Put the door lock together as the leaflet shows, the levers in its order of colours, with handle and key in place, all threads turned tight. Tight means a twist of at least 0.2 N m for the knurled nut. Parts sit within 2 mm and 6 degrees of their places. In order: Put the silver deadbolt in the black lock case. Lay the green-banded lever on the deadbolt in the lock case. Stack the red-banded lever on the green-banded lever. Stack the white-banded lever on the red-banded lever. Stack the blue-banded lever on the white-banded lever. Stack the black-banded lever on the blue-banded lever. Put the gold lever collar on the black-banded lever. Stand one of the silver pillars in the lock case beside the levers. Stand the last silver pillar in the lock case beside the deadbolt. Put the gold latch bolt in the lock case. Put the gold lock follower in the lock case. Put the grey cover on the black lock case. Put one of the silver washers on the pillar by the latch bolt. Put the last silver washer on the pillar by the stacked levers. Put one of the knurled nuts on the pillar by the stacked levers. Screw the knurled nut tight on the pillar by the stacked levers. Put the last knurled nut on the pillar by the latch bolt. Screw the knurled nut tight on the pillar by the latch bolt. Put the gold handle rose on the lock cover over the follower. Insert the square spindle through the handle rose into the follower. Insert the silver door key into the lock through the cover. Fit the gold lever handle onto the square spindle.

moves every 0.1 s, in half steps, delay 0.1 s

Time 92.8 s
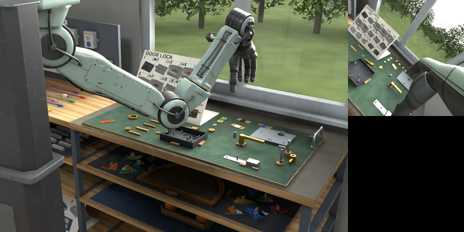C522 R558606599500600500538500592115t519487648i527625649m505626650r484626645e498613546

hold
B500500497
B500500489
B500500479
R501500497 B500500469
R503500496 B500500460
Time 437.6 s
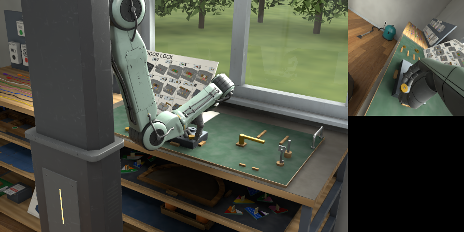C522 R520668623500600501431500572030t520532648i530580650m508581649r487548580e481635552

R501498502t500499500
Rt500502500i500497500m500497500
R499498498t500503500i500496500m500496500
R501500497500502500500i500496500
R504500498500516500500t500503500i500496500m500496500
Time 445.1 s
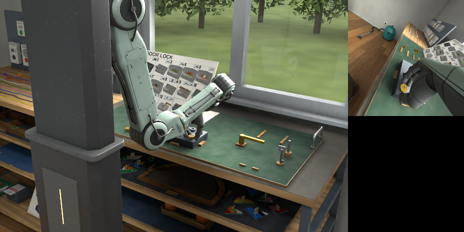C522 R520668623499600501431499572029t519532648i530579650m508579650r487549579e481635552

Rt500506500i500494500m500495500
Ri500494500m500495500
Rt500500499i500499500m500495500
R500502500t500500499m500495500
Ri500500499m500495500
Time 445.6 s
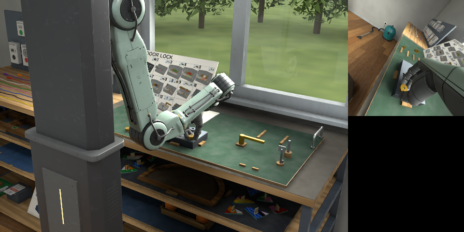C522 R520668623499600501431499572019t519535649i531573651m508571650r487549579e481635552

Rt500507499i500494498m500499499
Rt501516496i499490497m500496497r500500498
Rt502524493i498486496m499492495r500500496
Rt502520494i498489496m499493496
Rt502520494i498488496r500500497
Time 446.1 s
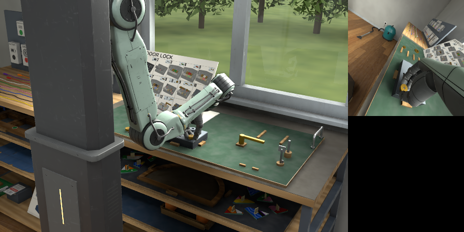C522 R520668623499600500431499572015t519537648i531572650m508569649r487549576e481635552

R500500500500502500500t503520494m500493497r500500497
R504500498500514500500t503521494r500500497
R506498499500528500500i497488496m500492497r500501497
R505498497499536498500t503522493i497486496m500491496r500501497
R504500498499538498500t503524492i496484495m499489495r500501497
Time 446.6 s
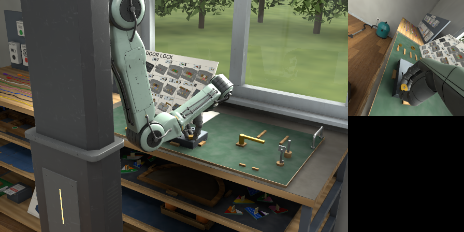C522 R520668623499600500442499581015t519538648i532573651m508570650r487549572e479635550

R504500498500536500500t503525491i496483494m499488494r500501497
R504500498502536499500r500501497
R502500499501538497500r500501498
R501500497499538498500r500501499
R501500497500536500500
